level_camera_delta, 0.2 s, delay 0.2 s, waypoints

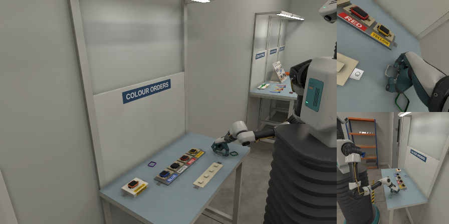R 289 694 1189, 0 100 0, -71 0 70, 20, tips 17 22 107, 17 70 108, 7 44 72, -10 40 63, -21 39 57. Base. Camera 694, -1 33 95, 100 4 0

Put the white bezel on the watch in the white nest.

R498476500500499500485t500503498i501495498m500500495r500500495l501500497 B500500500
